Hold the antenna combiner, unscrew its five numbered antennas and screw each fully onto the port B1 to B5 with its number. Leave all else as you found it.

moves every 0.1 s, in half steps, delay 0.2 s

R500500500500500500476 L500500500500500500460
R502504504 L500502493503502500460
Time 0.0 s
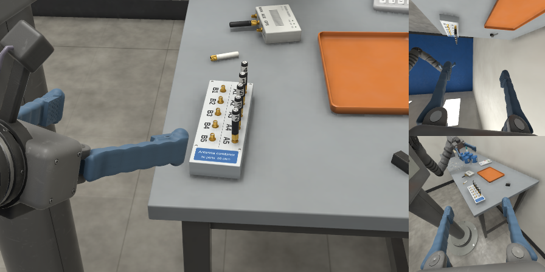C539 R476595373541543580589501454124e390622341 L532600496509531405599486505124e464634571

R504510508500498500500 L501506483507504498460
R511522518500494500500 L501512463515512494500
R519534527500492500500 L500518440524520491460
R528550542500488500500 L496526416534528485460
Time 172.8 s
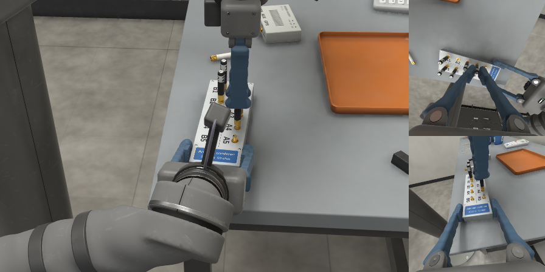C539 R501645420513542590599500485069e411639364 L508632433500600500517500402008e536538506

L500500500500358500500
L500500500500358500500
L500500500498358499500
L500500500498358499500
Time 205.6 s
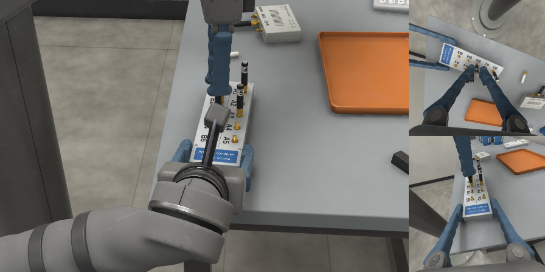C539 R501645420513542590599500485069e411639364 L501632441500600500469500595013e540560515

L500502500500442500500
hold
hold
hold
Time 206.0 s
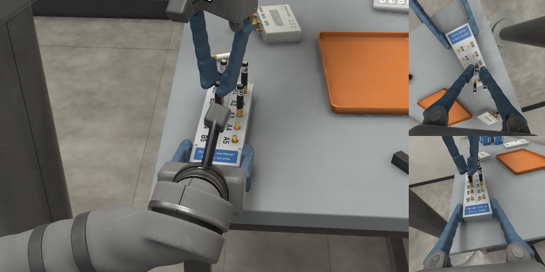C539 R501645420513542590599500485069e411639364 L501632442500600500422500563014e540565516

L499500502500502500487
hold
hold
hold
L500498500500502500500
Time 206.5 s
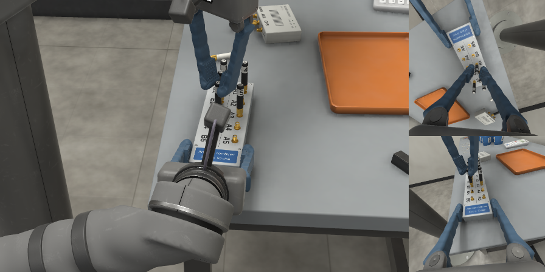C539 R501645420513542590599500485069e411639364 L501632442500600500422500563009e540564516

L500498500500538500500
L500498500500584500500
L500498500500622500500
L500500500500638500500
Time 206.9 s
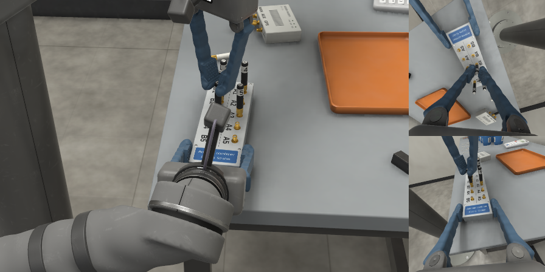C539 R501645420513542590599500485069e411639364 L501632442500600500437500577008e540563516

L500500500500642500500
L500498500500642500500
L500498500498642499500
L500500500498642499500
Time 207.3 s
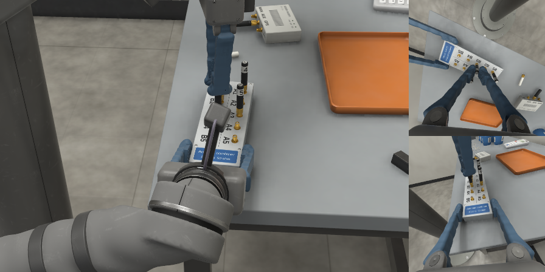C539 R501645420513542590599500485069e411639364 L501632442500600501505500600008e540555515

L500500500498642499500
L500498500500642500500e493454492
L500498500500642500500e493456492
L500500500500642500500e492458491
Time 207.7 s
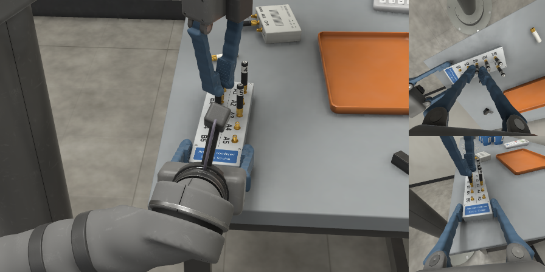C539 R501645420513542590599500485069e411639364 L501632442500600500578500562008e539548514

L500500500500642500500
L500500500500642500500
L500498500500642500500
L500500500500642500500
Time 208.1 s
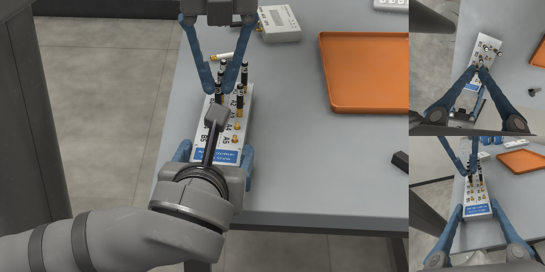C539 R501645420513542590599500485069e411639364 L501632441500600500598500481008e538541512

L500500500500642500500
L500498500500642500500
L500500500500642500500
L500500500500642500500
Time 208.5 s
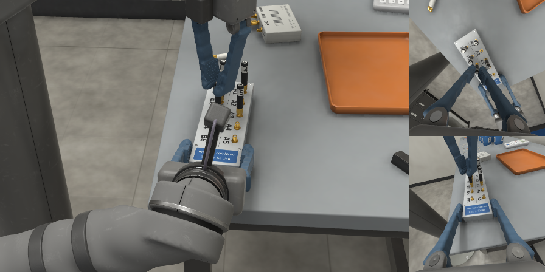C539 R501645420513542590599500485069e411639364 L501632442500600500550500413008e536536511

L500500500500642500500
L500498500500642500500
L500500500500642500500
L500500500500640500500
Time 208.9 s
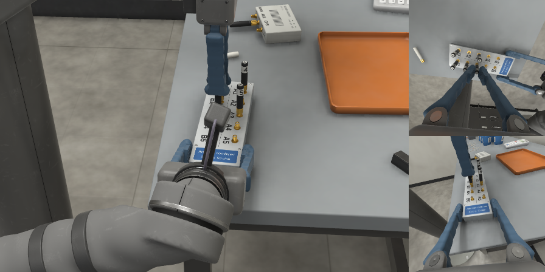C539 R501645420513542590599500485069e411639364 L501632442500600500467500405008e535532509

L500500500500604500500
L500500500500558500500
hold
hold
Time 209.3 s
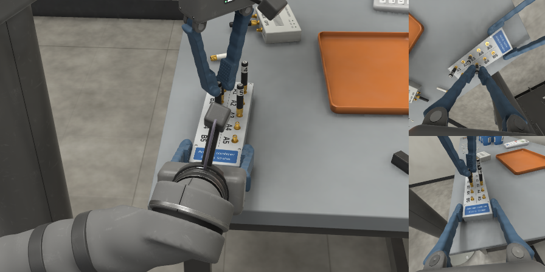C539 R501645420513542590599500485069e411639364 L501633442500600500412500452008e534529508

hold
L500498500500500500510
L500498500500500500505
hold
hold
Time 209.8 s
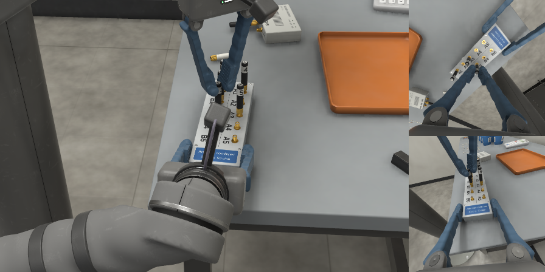C539 R501645420513542590599500485069e411639364 L501633442500600500410500456008e534529508

L500500500500496500500
L500500500500462500500
L500500500500416500500
L500500500500378500500
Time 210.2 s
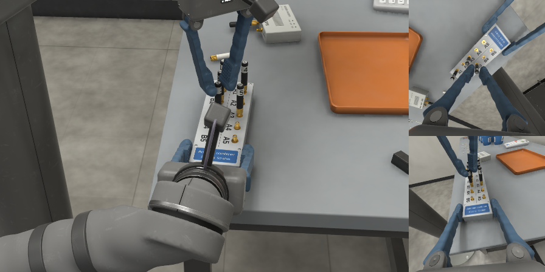C539 R501645420513542590599500485069e411639364 L501632442500600500413500451014e534529508

L500500500500362500500
L500500500500358500500e507518508
L500500500500358500500
L500500500500358500500
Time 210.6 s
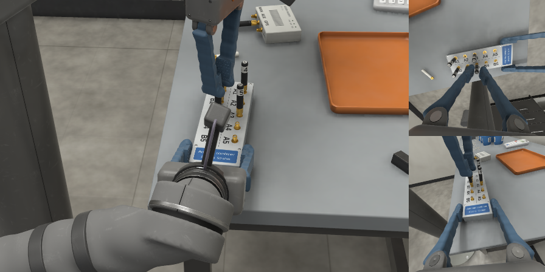C539 R501645420513542590599500485069e411639364 L501632441500600500471500404014e535532510

L500500500500358500500
L500500500500358500500
L500502500501358498500
L500500500501358498500
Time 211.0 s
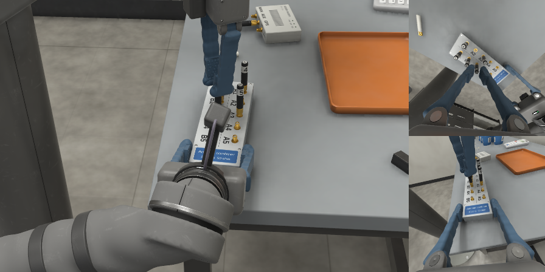C539 R501645420513542590599500485069e411639364 L501632442499600500553500415014e536537511

L500500500500358500500
L500500500500358500500
L500500500500358500500
L500500500501358498500
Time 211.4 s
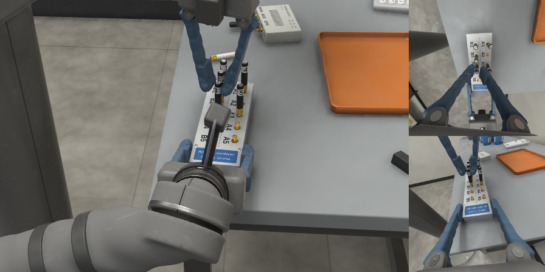C539 R501645420513542590599500485069e411639364 L501632441499600500600501496014e538542513

L500500500501358498500
L500500500500358500500
L500502500500358500500
L500500500500358500500
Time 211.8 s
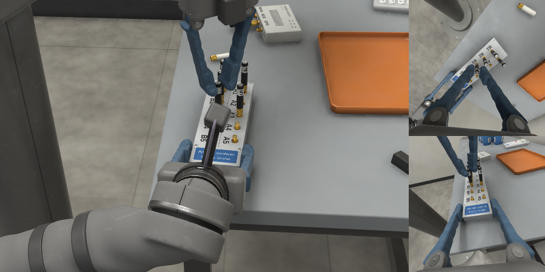C539 R501645420513542590599500485069e411639364 L501632441500600500576500565014e539549514

L500500500501358498500
L500500500501358498500
L500502500501358498500e502536501
L500502500500358500500
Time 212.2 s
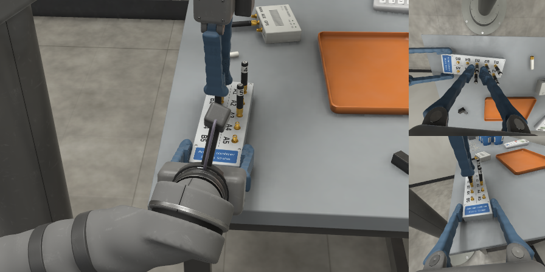C539 R501645420513542590599500485069e411639364 L501632441500600500490500599014e540556515

L500500500500360500500
L500500500500396500500
L500500500500442500500
hold
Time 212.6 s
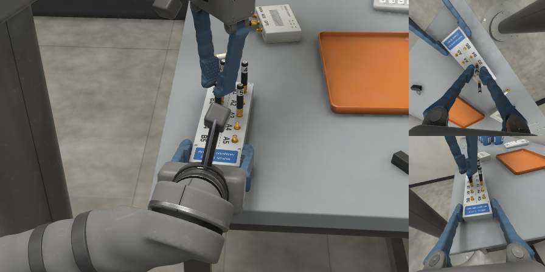C539 R501645420513542590599500485069e411639364 L501632441500600500428500570014e540563516

hold
hold
L500500500500500500487
hold
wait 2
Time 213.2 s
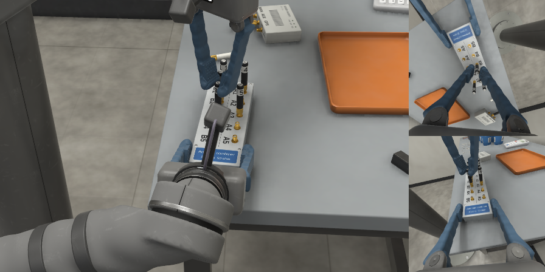C539 R501645420513542590599500485069e411639364 L501632441500600500422500563014e540564516

hold
hold
L500500500500504500500
L500500500500536500500
L500500500500580500500
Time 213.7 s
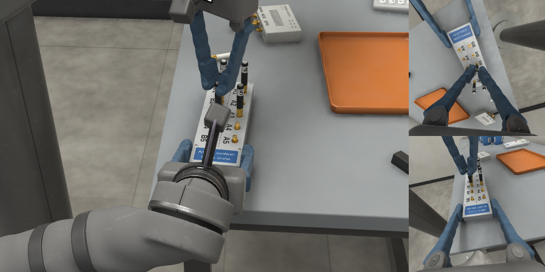C539 R501645420513542590599500485069e411639364 L501632442500600500422500563008e540564516

L500500500500614500500
L500500500500630500500
L500500500500632500500
L500500500500634500500
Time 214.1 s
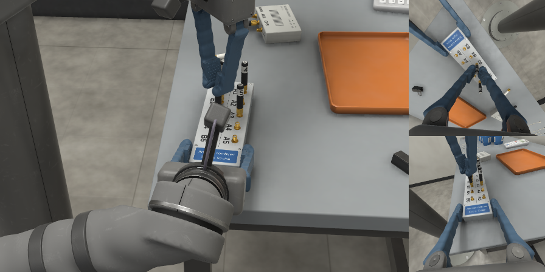C539 R501645420513542590599500485069e411639364 L501632441500600500460500592008e540559515

L500500500498634499500
L500500500498634499500
L500500500498634499500
L500500500500632500500
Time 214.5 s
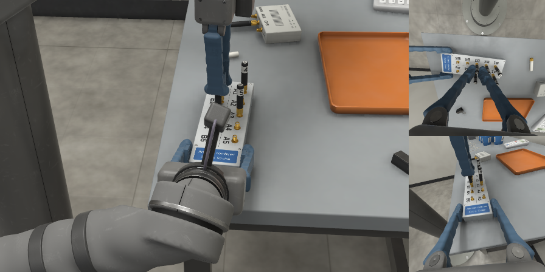C539 R501645420513542590599500485069e411639364 L501632442500600500547500588008e539552514

L500500500500632500500
L500500500500634500500e493458490
L500500500500634500500
L500500500500634500500
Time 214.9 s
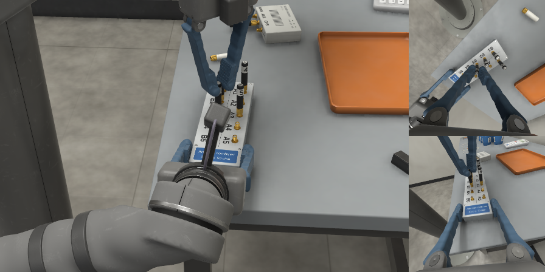C539 R501645420513542590599500485069e411639364 L501632441500600500593500537008e538546513

L500500500500634500500
L500500500500634500500
L500500500500634500500
L500500500500632500500
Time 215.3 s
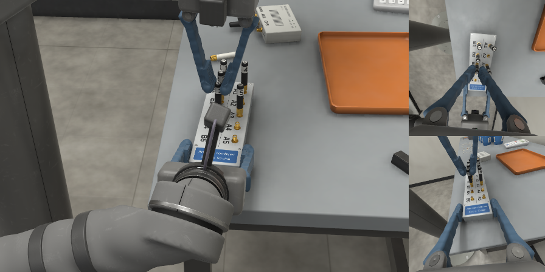C539 R501645420513542590599500485069e411639364 L501632441500600500591500458008e537539512

L500500500500632500500
L500500500500632500500
L500500500500628500500
L500500500500620500500
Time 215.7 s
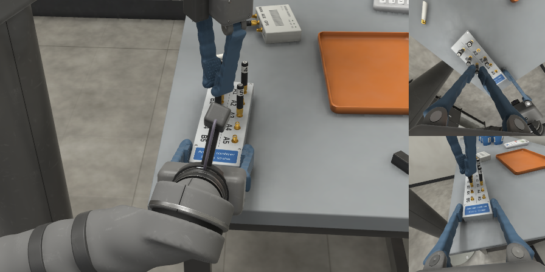C539 R501645420513542590599500485069e411639364 L501632442500600500533500406008e536535510

L500500500500608500500
L500500500500596500500
L500500500500586500500
L500500500500576500500
